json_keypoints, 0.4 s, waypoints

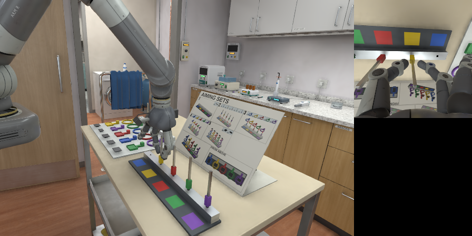R 464 -329 88, 8 5 -100, 26 96 7, 22, tips 0 -24 176, 30 122 160, 0 22 178, -30 121 160. Base. Camera -36 -833 431, 72 63 -29, 67 -74 5
{"arm": {"points": [455.1, -335.2, 207.2, 458.7, -349.3, 86.2, 469.8, -308.9, 89.1], "thumb": [0.0, -23.6, 176.0], "index": [30.3, 121.7, 159.8], "middle": [0.0, 21.7, 177.9], "ring": [-30.3, 121.2, 160.1]}, "base": [0.0, 0.0, 0.000]}

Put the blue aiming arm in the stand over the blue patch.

{"arm": {"points": [461.1, -327.6, 295.0, 464.5, -342.6, 174.0, 476.0, -300.5, 177.0], "thumb": [0.0, -24.3, 176.0], "index": [30.3, 125.2, 156.2], "middle": [0.0, 23.0, 177.9], "ring": [-30.3, 126.6, 155.8]}, "base": [0.1, 0.0, 0.000]}
